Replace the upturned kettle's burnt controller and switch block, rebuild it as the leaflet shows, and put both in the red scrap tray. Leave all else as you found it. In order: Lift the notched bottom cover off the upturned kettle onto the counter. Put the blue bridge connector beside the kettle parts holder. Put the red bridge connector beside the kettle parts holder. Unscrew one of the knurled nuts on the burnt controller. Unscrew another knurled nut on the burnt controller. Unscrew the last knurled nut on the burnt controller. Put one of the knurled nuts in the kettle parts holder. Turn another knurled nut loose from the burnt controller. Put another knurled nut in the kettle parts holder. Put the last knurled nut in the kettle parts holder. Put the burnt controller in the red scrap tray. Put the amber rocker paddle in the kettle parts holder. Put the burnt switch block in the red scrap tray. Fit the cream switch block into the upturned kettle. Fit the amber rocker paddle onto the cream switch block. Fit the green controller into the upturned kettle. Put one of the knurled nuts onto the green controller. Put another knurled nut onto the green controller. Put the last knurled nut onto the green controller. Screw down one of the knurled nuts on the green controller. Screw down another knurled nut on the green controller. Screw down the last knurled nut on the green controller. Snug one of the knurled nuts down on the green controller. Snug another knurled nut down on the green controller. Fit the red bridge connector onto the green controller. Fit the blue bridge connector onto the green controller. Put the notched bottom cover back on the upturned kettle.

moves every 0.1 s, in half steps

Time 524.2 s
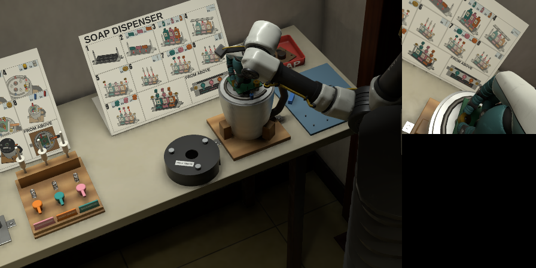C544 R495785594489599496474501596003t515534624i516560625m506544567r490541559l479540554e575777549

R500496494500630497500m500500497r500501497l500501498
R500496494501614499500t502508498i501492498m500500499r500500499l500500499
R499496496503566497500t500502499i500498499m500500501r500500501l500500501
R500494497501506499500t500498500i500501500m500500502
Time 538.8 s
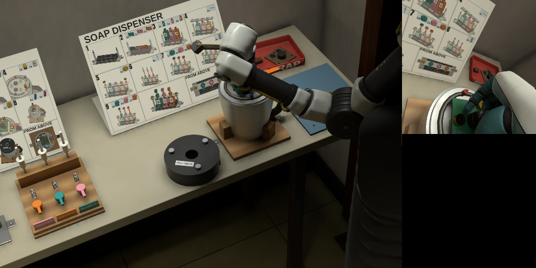C544 R495782593500600500501500600018t514523624i515568626m506544572r490541566l479539559e560772542

Rm500500502
hold
hold
hold
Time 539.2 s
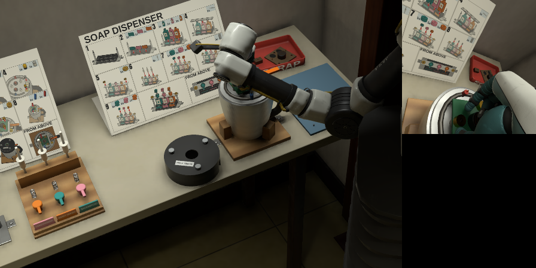C544 R495782593500600500501500600014t515526624i515568626m507544574r490540566l479539560e560772542

hold
R501496499
R501494499t501506499i501493499m500500499r500500499l500500499
R501492499t500502500i499498500m499500500r501500500l501500500
Rt501508498i501491498m500500499r500500499l500500499
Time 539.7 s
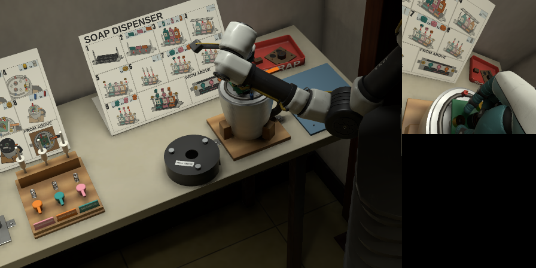C544 R495781594500600500501500600009t515530624i515564625m506543574r490540566l479539559e560771542

Rt499499500i499502500m500500501r500500501l501500500
hold
Rt499496501
R500504497500478500500
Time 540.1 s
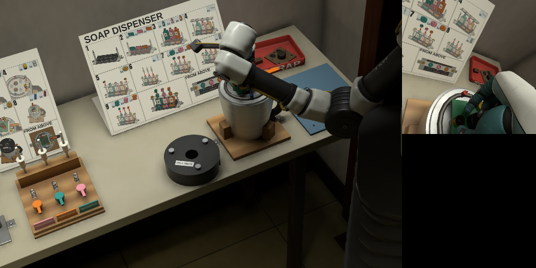C544 R495781594500600500501500600010t515529624i515565625m506544574r490540566l479539559e560771542

R500514497499442501500
R503516497499412501500
R504506499500402500500
R503500497500420500500
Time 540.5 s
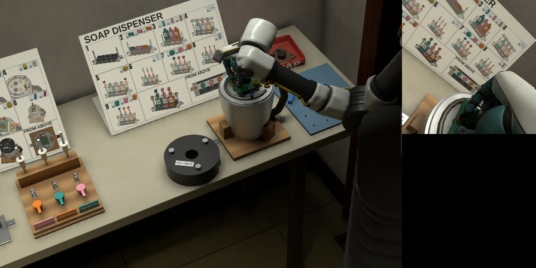C544 R495784594501600500445501584011t515528624i515565625m506544575r490540567l479539559e571776548

R499502496499456501500
R497506494
R497504494
Rt501502500i500499500
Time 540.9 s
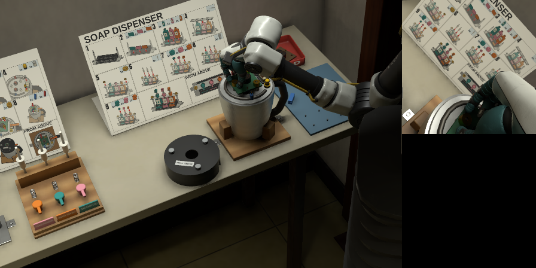C544 R494785593500600499436501577011t515528624i515565625m506544575r490540567l479539559e575776552

R501500499t501507499i501495499m500500498r500500498l500500499
Rt501511497i501490497m500500497r500500497l500500497
Rt501514496i502487496m500500497r500500497
Rm500500497r500500497
Ri502490497m500500497r500500497l501500498
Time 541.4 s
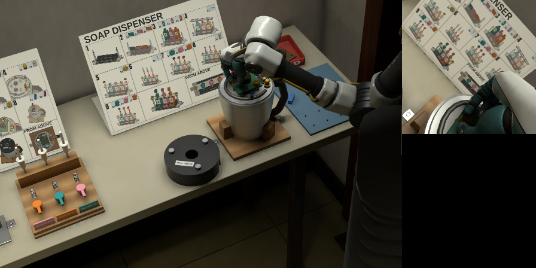C544 R494785593500600499436501577004t516534623i516561624m507544571r490540563l479539557e576776552

Rm500500497r500500497l501501498
Rm500500497r500500497l501501498
Ri501490497m500500497r500500497l500500498
hold
Rm500500497r500501497l500500498
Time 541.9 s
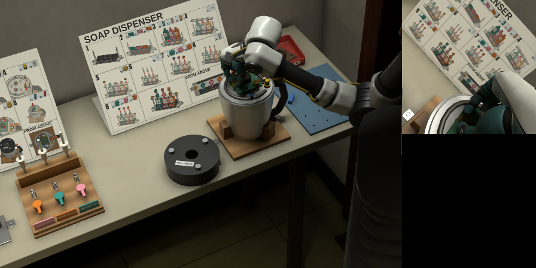C544 R494785593500600499436501577004t516534623i516561624m507544567r490540559l479540553e576776552

Rt501514495i502486495m500500497
Rt503525489i505476489m500501498l500501499
Rt504532485i506469485m500501499r499501499
R501498499500508500500m500501499l500501499
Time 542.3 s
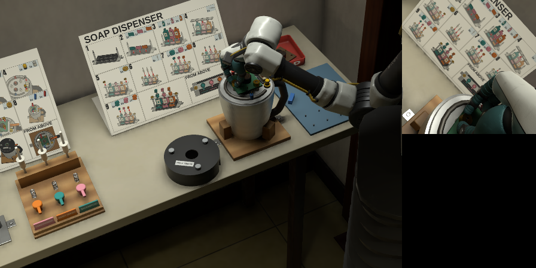C544 R494785593500600499436501577003t516535623i516560624m507545564r490541557l479541552e576777552

R501498499500516500500t503532484i506469484r500501499l500501499
R503498497499520499500r500501499
R504498499501520499500t505533484r500502499
R504498501501520499500
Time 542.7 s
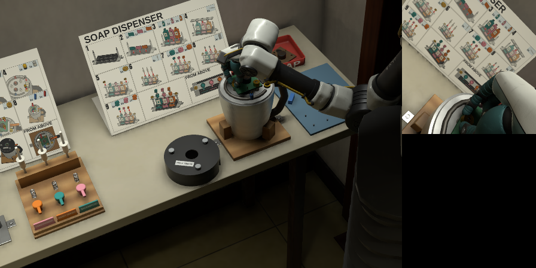C544 R494785593500600498445501584001t513535623i517558624m507545563r490542556l478542551e573776549

R506498503500520500500
R506498503500522500500
R507498501501520499500t509532484i504473485m500500499
R507498501501514499500
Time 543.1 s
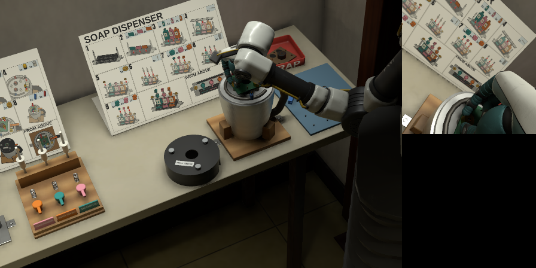C544 R494786593500600498457501590001t511535623i518557624m507545563r490543556l478542551e570776547

Rt511533484
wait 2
R509498503
Rt513533483i504473486
R511498503
hold
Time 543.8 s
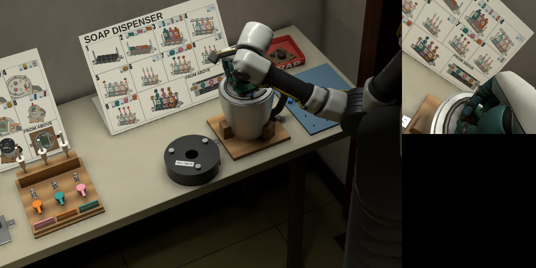C544 R494785593499600498459501591001t512535623i518557624m507545562r490543556l478542551e570776547

hold
R513498504
hold
Rt497520490i505473485
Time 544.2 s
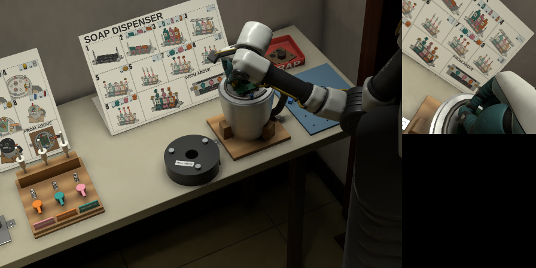C544 R493786594499600498459501591000t525552617i517554623m507545562r490543556l478542551e571776547

R518496496t495515492i505473485
R517496494
Ri506472485
Ri506471484
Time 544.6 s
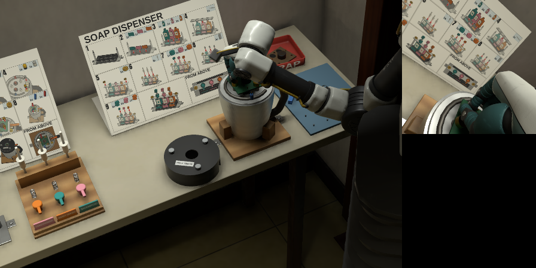C544 R495785595499600499460501591000t525556615i516555623m507545562r490543556l478542551e571776547

Rt495511494
Ri506470483
Rt495512494
R507498490t495512493i507469483
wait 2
Rt494505496i505475488m500501498r500501498l500501498
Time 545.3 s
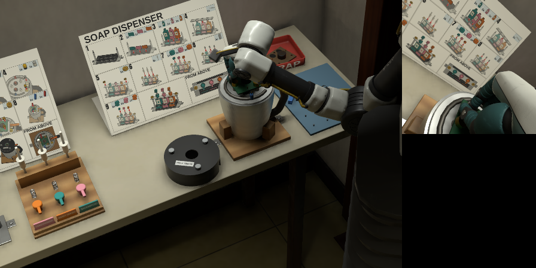C544 R495785595500600499460500592000t526557616i516555624m507545562r490543556l478542551e571776547

Rt493498500i503482493m500501497
Rt492491503i501491497r500501498
Rt491484506i499499501m500501498r499501498l500501499
Rt491483507i500500501m499500500r499500499
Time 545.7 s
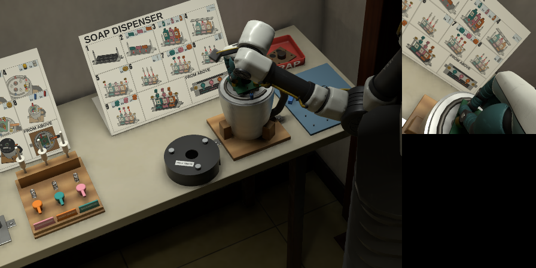C544 R495785595499600499460500592000t525554616i516558626m507546559r490544554l478543549e571776547

R506498491t491479507i499503500m500500504r500499501l500499501
R506494491t491475508i499507500m500499509r500497508l502496506
R504490493t491473508i499508500m500497514r500497512l502496510
R504490493t492474507i499506499r500498510l501498508
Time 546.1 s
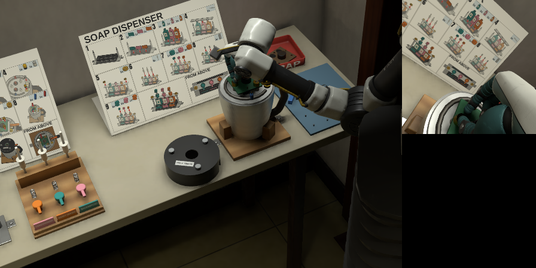C544 R496783594500600499460501592005t517534623i515566626m507544570r490540563l479539556e570776547

R503490497t494478504i500503499
R501486499t498494501r500500502l500500502
Rt501502500
R500494497
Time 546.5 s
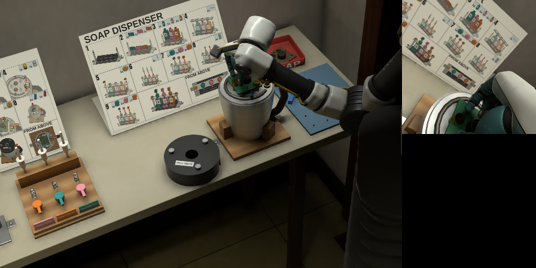C544 R496782594500600499460501591016t514524625i515567625m506543574r490540566l479539559e569775548

hold
hold
hold
R497502497501468499500t500503500i500499500
R496510496503442500500t501508498i501494499m500500499r500500498l500500499
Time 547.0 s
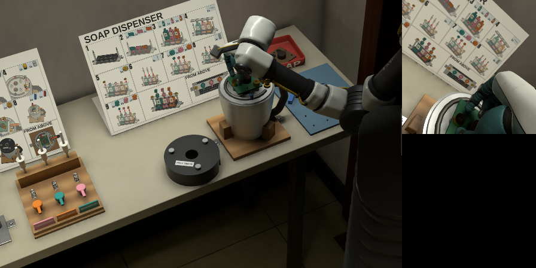C544 R495782594501600499453501588013t515527624i515567625m506543574r490540566l479539559e570775549

R500512497501454501500t500503499i500498500m500501500r500500499l501500500
R501510499500480500500t501507498i501493498m500500498r500500498l500500499
R500506497t499496501i499502501m500500501r500500501l500500501
R499506496i500498501
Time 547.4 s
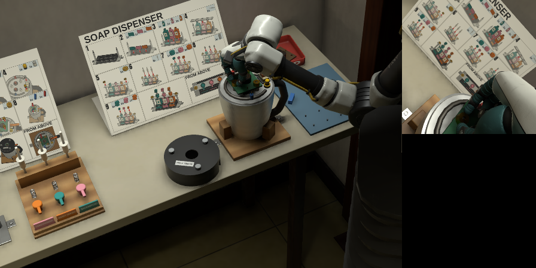C544 R495785594501600500436501577006t516532623i516562624m507543573r490540565l479539559e575776552

Rt500498501i500502501
Rt501507498i501494498m500500499r500500499l501501499
Rt501515496i502488496m500500497r500500497l501500497
Rt501515496i502487496l501500497
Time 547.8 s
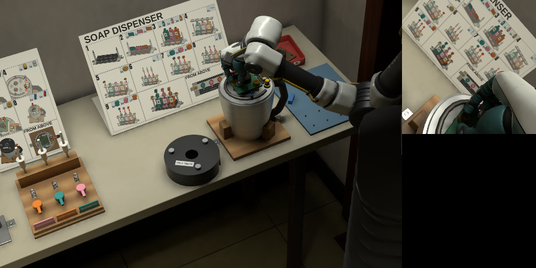C544 R495785594501600500436501577004t516533623i516561624m507543573r490540565l479539558e576776552

Rm500500497r500500497l501500497
Rt500512497m500500497r500500497
Rm500500497l500500498
Rm500500497r500500497l500500498
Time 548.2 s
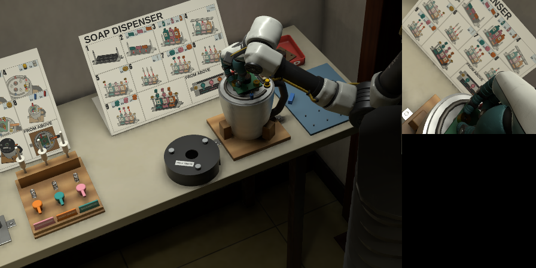C544 R495785594501600500436501577003t516534624i516561624m507543569r490540561l479539555e576776552

hold
Rm500500497r500501497l500501498
hold
Rt501520493i503481493m500500497
Rt503530486i505471486m500501498r500501499l500501499
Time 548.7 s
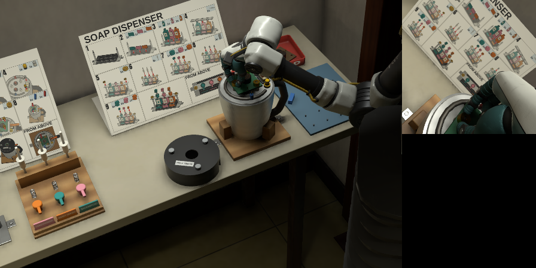C544 R495785594501600500436501577003t516534624i516560624m507543565r490541558l479540553e576776552

R501498499499504499500r500501499
R500498497499512499500t503531485i505470485m500501499l500501499
R500498497500518500500m500501499r500501499l500501499
R500498497500520500500
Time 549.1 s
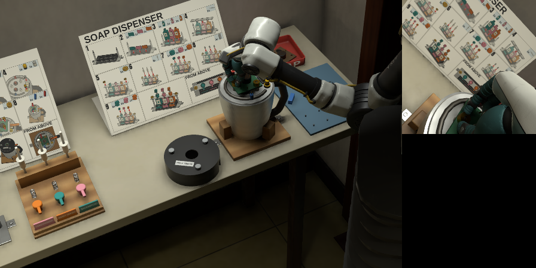C544 R495785594501600499443501582003t515535623i517560624m507545563r490542557l478542551e574776551

R501498499500520500500
R501498499500520500500
R501498499500518500500
R501498499500520500500
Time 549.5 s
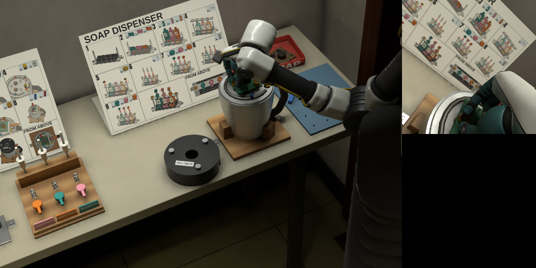C544 R495785594500600499454501589003t514535623i517560624m507545563r490542557l478542551e572776548

R503498497500516500500
hold
Rt508530486r499501499
hold
hold
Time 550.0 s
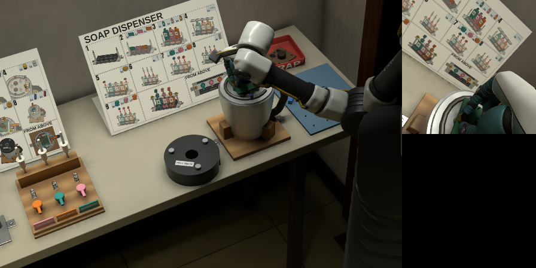C544 R495785594500600499459501591003t513535623i517560624m507545563r490543556l478542551e570776547

R504498499500506500500
R504500499500512500500
R503500497501514499500
R504498499500516497500t508531485
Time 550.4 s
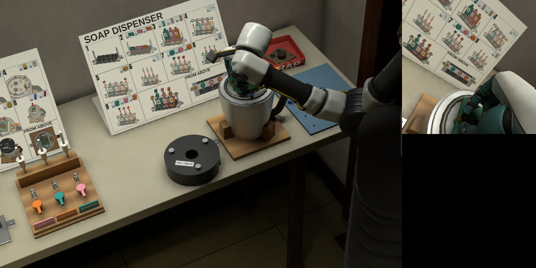C544 R495785594500600499466501594002t513535623i517559624m507545563r489543556l478542551e569775546

R504498499499516499500
R504500499500514500500
R504500499500508500500t510531485
hold
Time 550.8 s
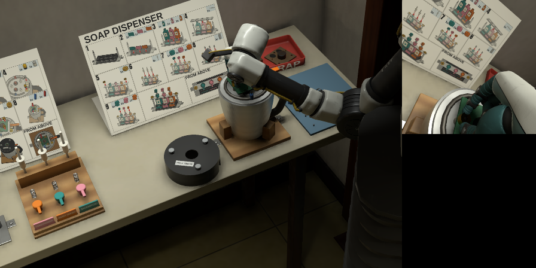C544 R495785594500600499474501596002t512535623i518559624m507545563r489543556l478542551e567775545

hold
R504498499501510499500t512531485
R506498497501518499500
R506498497499520499500
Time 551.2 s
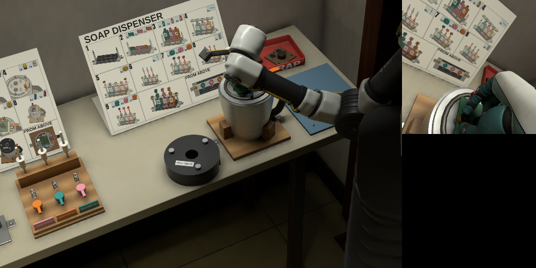C544 R495785594500600499481501598002t512535623i518559624m507545563r489543556l478542551e566774544

R506498497499518499500
R506498497500512500500t514532485
hold
hold
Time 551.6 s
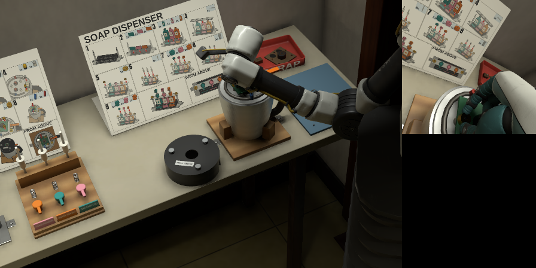C544 R495785594500600499487501599002t511535623i518559624m507545563r489543556l478542551e565774543

R506500497499510499500
R506500497499516499500t516532484
R506498497500518497500
R506498497501518499500
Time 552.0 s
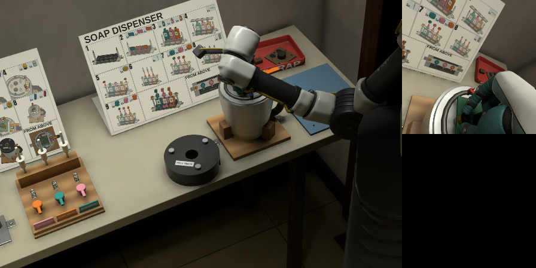C544 R495785594500600499496501600002t511535623i518559624m507545563r489543556l478542551e563773543

hold
R506498497500506500500
Rt518532483
hold
hold
